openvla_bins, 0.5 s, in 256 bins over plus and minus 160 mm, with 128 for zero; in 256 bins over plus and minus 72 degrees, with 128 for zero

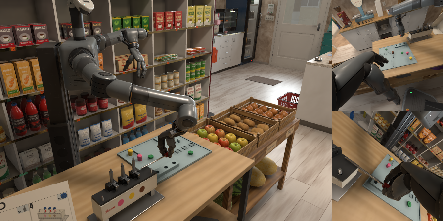R 5 186 1135, 4 94 35, -70 -22 68, 12, tips 17 33 123, 25 62 124, 6 62 124, -13 42 57. L -193 -217 1503, -34 92 20, -80 -40 44, 96, tips 17 13 122, 29 -106 123, 6 -107 125, -18 -107 121. Base. Camera 1616, 0 -92 -40

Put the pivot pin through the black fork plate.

122 131 121 128 128 128 0 128 128 128 128 128 128 128 128 128 128 128 128 128 128 128 128 128 128 255 128 128 128 128 128 128 128 128 128 128 128 128 128 128 128
